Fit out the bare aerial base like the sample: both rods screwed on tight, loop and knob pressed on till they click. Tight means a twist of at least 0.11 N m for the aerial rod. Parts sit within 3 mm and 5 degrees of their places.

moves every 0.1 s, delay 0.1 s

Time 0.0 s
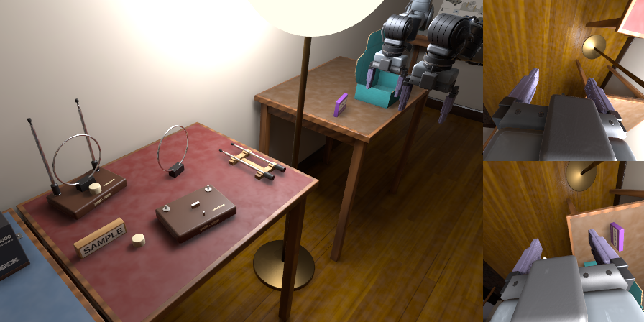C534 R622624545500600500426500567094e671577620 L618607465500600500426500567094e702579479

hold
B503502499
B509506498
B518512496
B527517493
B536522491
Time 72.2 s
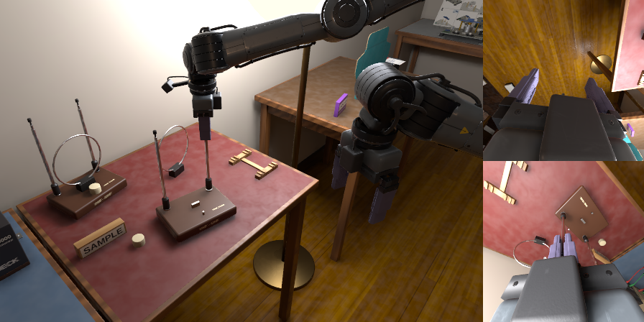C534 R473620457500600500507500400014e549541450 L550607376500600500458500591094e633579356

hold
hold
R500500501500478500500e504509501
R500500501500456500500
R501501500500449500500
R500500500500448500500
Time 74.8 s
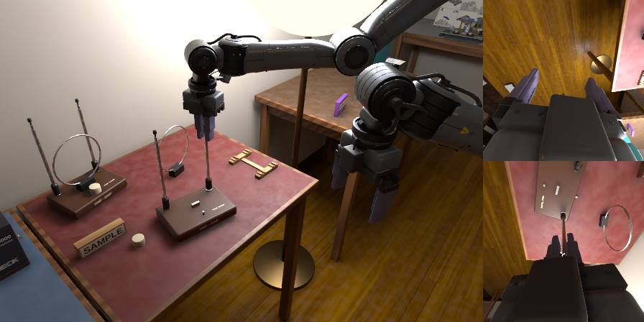C534 R473620457500600500406500534016e562564465 L551607376500600500458500591094e633579356

R500500500500449499500
R500500500500449499500
R499499500499449500500
R500500500499449500500
R500500500500449500500
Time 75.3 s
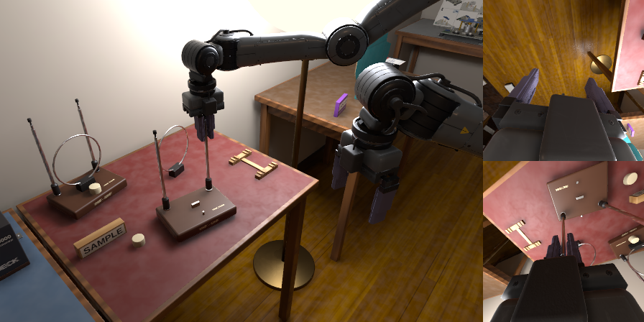C534 R473620457500600500420500440016e558558469 L551607376500600500458500591094e633579356

R500500500500448500500e490486507
R500499500500448500500
R500500500500451500484
R500500500500461499500
R500500500500472499500
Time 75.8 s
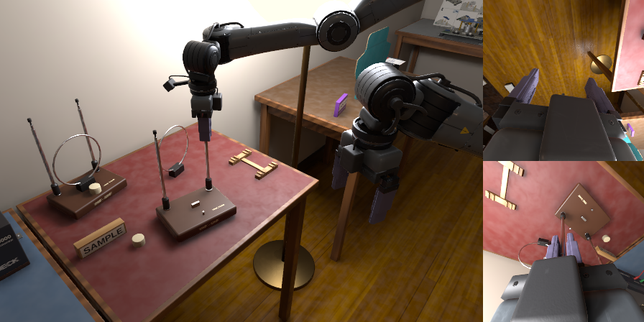C534 R473620456499600501505501400016e552550473 L551607376500600500458500591094e633579356

R500499500499485500500
hold
hold
hold
hold
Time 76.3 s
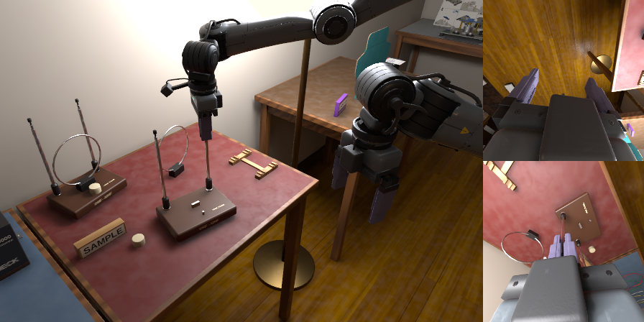C534 R473620457500600500531500405008e550547474 L551607376500600500458500591094e633579356

R499500499500522500500e505509497
R499500499500544500500
R500500499500552501500
R500499499500553501500
R499499499500553500500
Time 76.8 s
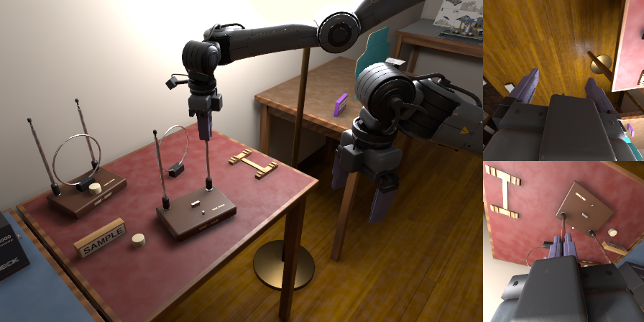C534 R473620457500600500470500405008e553552472 L551607376500600500458500591094e633579356

R499500499500552500500
R499500499500552501500
R500500499500553501500
R500500499500553500500
R500500499500552500500
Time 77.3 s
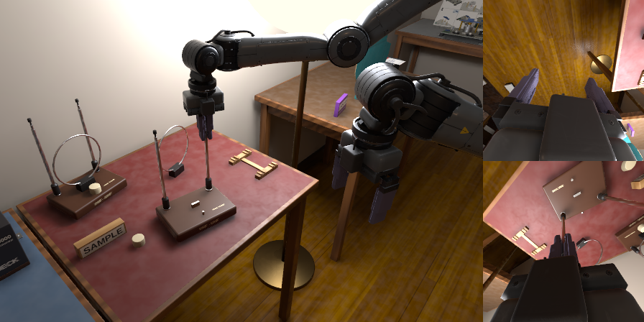C534 R473620457500600500404500473008e559560468 L551607376500600500458500591094e633579356

R500500499500552500500
R500499498500553500500
R500499498500553500500
R499499499500552500500
R499500499500552500500
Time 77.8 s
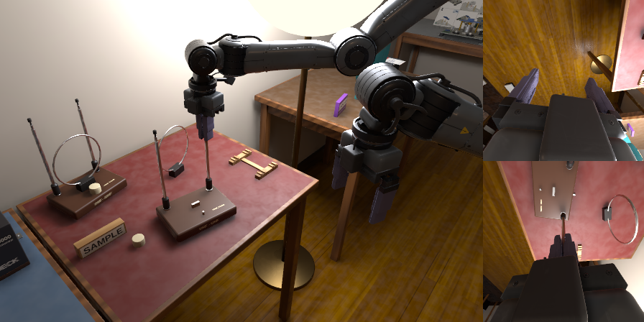C534 R473620457500600500424500565008e563564465 L551607376500600500458500591094e633579356

R499500499500553500500
R499500499500553500500
R499500499500552500500
R499500499500552500500
R499500499500553500500
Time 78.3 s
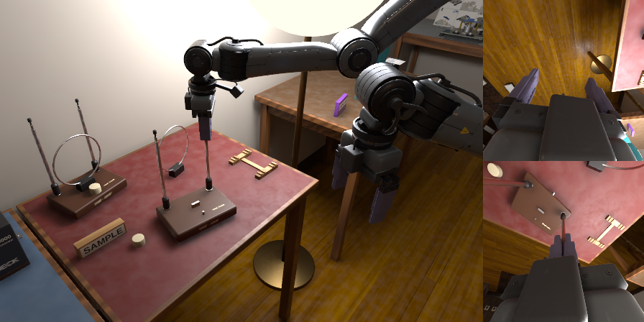C534 R473620457500600500513500599008e563564462 L551607376500600500458500591094e633579356

R499500499500553500500
R499500499500553500500
R499499499500552500500e490487489
R499499499500552500500
R499499499500553500500
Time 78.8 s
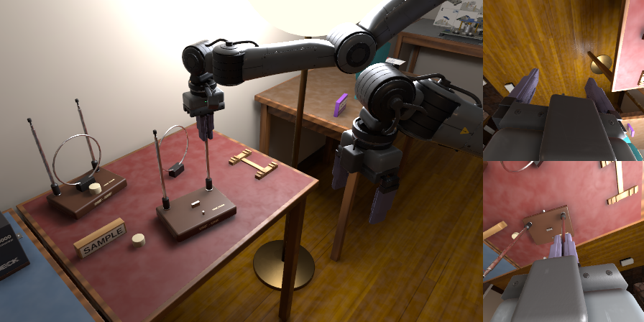C534 R473620457500600501590500544008e560560458 L551607376500600500458500591094e633579356

R499500499500553500500
R499499499500552500500
R500499499500552501500
R500500499500553501500
R499500499499553500500
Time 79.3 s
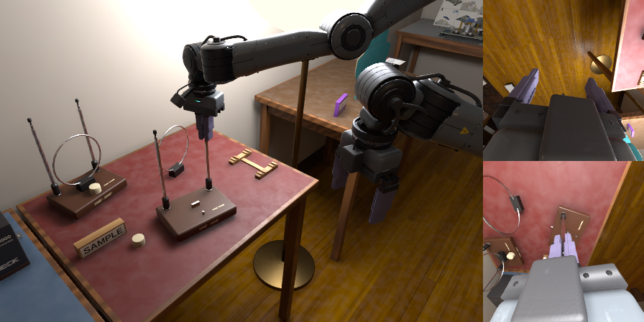C534 R473620457500600501586500449008e554551452 L551607376500600500458500591094e633579356

R500500499499552500500
R500499499500550501510
R500499499500541501508
R500500499500529500500
R499500499499516500500
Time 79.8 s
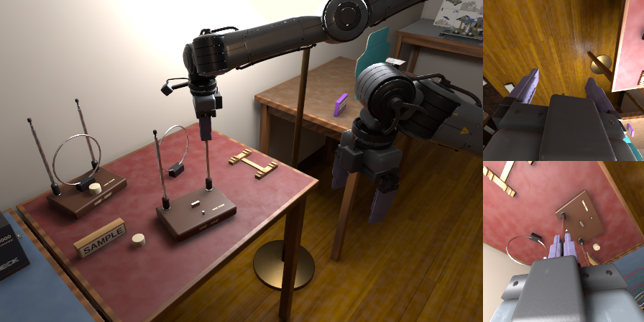C534 R473620457500600501516501401008e549542450 L551607376500600500458500591094e633579356

hold
hold
hold
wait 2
R500500500500478500500e504509500
R500500500500456500500
